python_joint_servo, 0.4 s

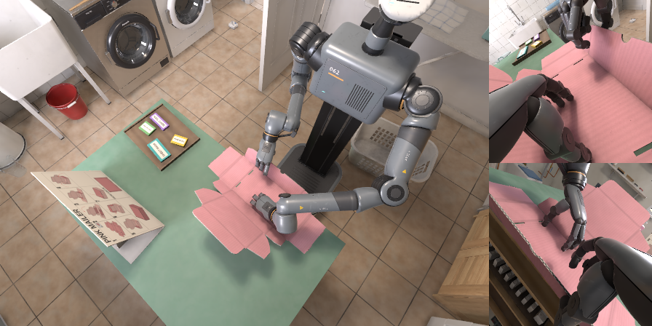R joints -28 10 -30 133 -9 -59 8, 400 -126 57, 14 5 -99, 95 27 14, 30, tips 18 14 108, 27 77 109, 6 44 75, -13 40 67. L joints 52 28 -61 74 96 -63 -53, 529 -21 19, -15 -1 -99, 10 99 -3, 81, tips 17 2 123, 28 -95 125, 6 -95 124, -17 -95 121. Torso joints 757. Base. Camera 834 99 1124, -33 -26 -91, -61 79 -1
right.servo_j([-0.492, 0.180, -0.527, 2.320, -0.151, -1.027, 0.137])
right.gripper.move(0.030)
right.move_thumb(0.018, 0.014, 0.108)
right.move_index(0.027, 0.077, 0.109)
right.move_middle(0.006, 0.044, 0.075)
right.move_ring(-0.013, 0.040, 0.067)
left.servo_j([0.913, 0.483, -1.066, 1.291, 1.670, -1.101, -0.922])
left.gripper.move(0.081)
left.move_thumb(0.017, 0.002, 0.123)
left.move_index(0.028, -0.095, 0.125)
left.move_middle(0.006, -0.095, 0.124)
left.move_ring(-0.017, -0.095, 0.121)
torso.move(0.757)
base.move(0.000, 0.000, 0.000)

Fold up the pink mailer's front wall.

right.servo_j([-0.285, 0.224, -0.500, 2.167, -0.202, -1.059, 0.380])
right.gripper.move(0.026)
right.move_thumb(0.017, 0.017, 0.106)
right.move_ring(-0.013, 0.040, 0.066)
left.servo_j([0.908, 0.453, -1.072, 1.229, 1.680, -1.108, -0.961])
left.gripper.move(0.066)
left.move_thumb(0.016, -0.004, 0.124)
left.move_middle(0.006, -0.095, 0.126)
left.move_ring(-0.017, -0.096, 0.121)
